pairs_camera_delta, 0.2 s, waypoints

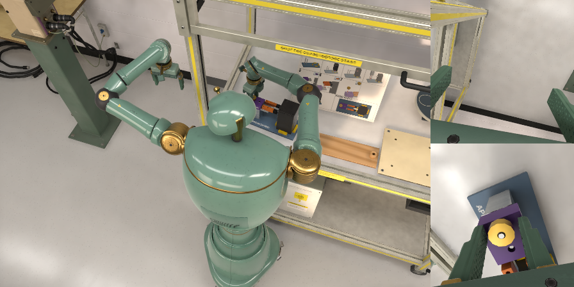R 184 -222 1803, 7 54 84, 62 -68 39, 37. L -205 -264 1669, 7 54 84, -96 -20 21, 110. Base. Camera 1539, -7 -54 -84

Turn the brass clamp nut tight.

R: position x=+0 y=+0 z=-1 rotation rx=-1.9 ry=-14.7 rz=-23.1 | L: position x=+0 y=+0 z=+0 | base forward=+0 left=+0 turn_left=+0.0
